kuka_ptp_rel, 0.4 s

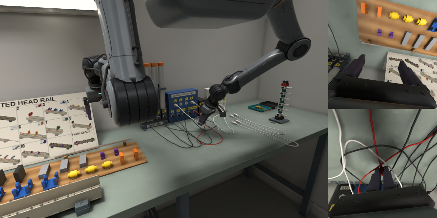R joints -3 53 -56 107 -5 -42 56, 313 -232 48, 41 14 -90, -34 94 0, 12. L joints -26 0 0 131 34 -91 -33, 314 290 203, 25 0 -97, 0 100 0, 94. Torso joints 619. Base. Camera -411 326 428, 87 -39 -31, -42 -91 -5

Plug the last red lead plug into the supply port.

R: PTP_REL {A1 2.01, A2 8.94, A3 5.56, A4 12.94, A5 -13.09, A6 -5.31, A7 15.41}
R: GRIP(0.0)
L: PTP_REL {A1 -0.01, A2 -0.03, A3 0.05, A4 0.00, A5 0.01, A6 0.00, A7 -0.07}
